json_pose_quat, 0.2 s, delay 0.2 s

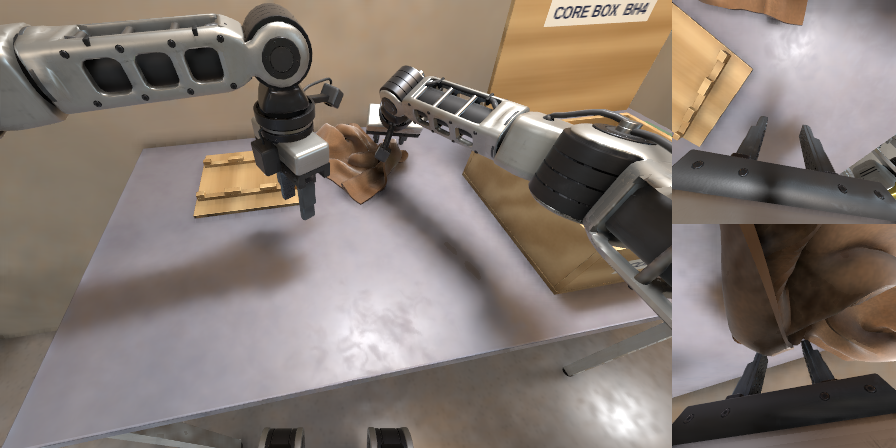R 715 -129 30, 61 -8 -79, 13 99 0, 48. L 429 59 97, 0 0 -100, -80 -61 0, 45. Base. Head 0 49. Camera 118 0 396, 66 0 -75, 0 -100 0
{"right": {"position": [0.715, -0.129, 0.030], "rotation": [0.325, 0.063, 0.943, -0.021], "gripper": 0.048}, "left": {"position": [0.429, 0.059, 0.097], "rotation": [0.002, -0.896, 0.444, 0.000], "gripper": 0.045}, "base": [0.000, 0.000, 0.000], "head": [-0.002, 0.850]}

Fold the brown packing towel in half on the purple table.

{"right": {"position": [0.716, -0.128, 0.025], "gripper": 0.045}}
